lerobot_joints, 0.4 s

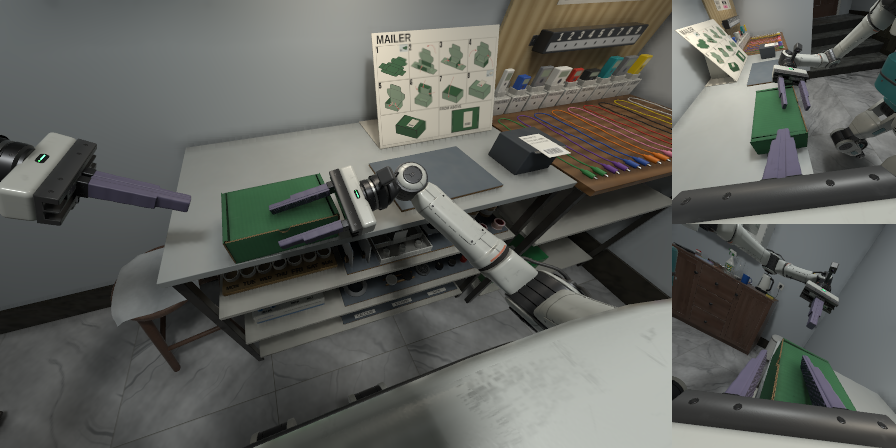R joints 26 32 -26 99 111 -66 -85, 450 -15 71, 1 99 -17, 94 4 34, 62. L joints 89 57 -85 90 -41 67 -67, 494 134 135, -1 -82 -57, -100 1 0, 0. Torso joints 222. Base. Head -18 49. Camera 144 -24 408, 62 -20 -76, -31 -95 0
{"right_j1.pos": 26.5, "right_j2.pos": 31.5, "right_j3.pos": -25.9, "right_j4.pos": 99.4, "right_j5.pos": 110.5, "right_j6.pos": -66.1, "right_j7.pos": -85.0, "right_grip.pos": 49, "left_j1.pos": 88.6, "left_j2.pos": 57.1, "left_j3.pos": -85.1, "left_j4.pos": 89.8, "left_j5.pos": -41.2, "left_j6.pos": 66.8, "left_j7.pos": -67.3, "left_grip.pos": 0, "t1.pos": 221.7, "forward.pos": 0.0, "left.pos": 0.0, "turn_left.pos": 0.0, "pan.pos": -17.9, "tilt.pos": 49.1}

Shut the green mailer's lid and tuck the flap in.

{"right_j1.pos": 26.9, "right_j2.pos": 32.6, "right_j3.pos": -25.2, "right_j4.pos": 99.6, "right_j5.pos": 111.1, "right_j6.pos": -67.0, "right_j7.pos": -83.9, "right_grip.pos": 48, "left_j1.pos": 88.6, "left_j2.pos": 57.1, "left_j3.pos": -85.1, "left_j4.pos": 89.7, "left_j5.pos": -41.2, "left_j6.pos": 66.8, "left_j7.pos": -67.3, "left_grip.pos": 0, "t1.pos": 221.6, "forward.pos": 0.0, "left.pos": 0.0, "turn_left.pos": 0.0, "pan.pos": -17.9, "tilt.pos": 49.1}
